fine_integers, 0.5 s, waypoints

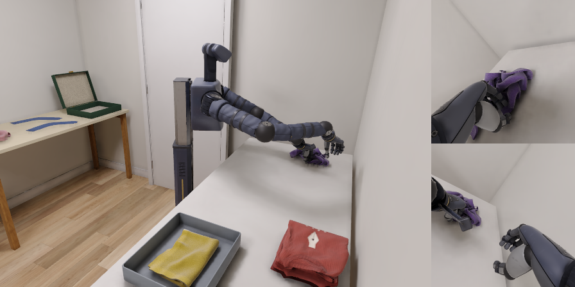R 705 -244 164, 13 12 -98, 74 65 18, 34, tips 15 23 124, 21 71 125, 4 72 125, -12 72 122, -28 74 110. L 669 -20 19, 14 12 -98, -74 -65 -18, 15, tips 15 -32 124, 21 -61 125, 4 -62 124, -13 -62 122, -28 -64 110. Base. Camera 110 -1624 742, -1 93 -36, 100 2 2
70549,-24442,16377,12578,27875,2513,3388,1538,2257,12446,2074,7136,12549,408,7153,12538,-1236,7175,12190,-2755,7442,10963,66938,-1982,1870,-27072,12224,-1127,1455,1521,-3215,12395,2082,-6149,12465,410,-6191,12426,-1254,-6184,12153,-2772,-6381,10967,0,0,0

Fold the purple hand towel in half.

70630,-24442,16332,12582,27883,2509,3374,1528,2270,12446,2077,7130,12551,406,7147,12542,-1239,7169,12193,-2751,7439,10965,67172,-1693,1542,-26433,11953,-1524,0,1843,-6164,11211,1993,-4541,11910,411,-5376,12246,-1255,-5601,12156,-2772,-5838,10915,2,0,1
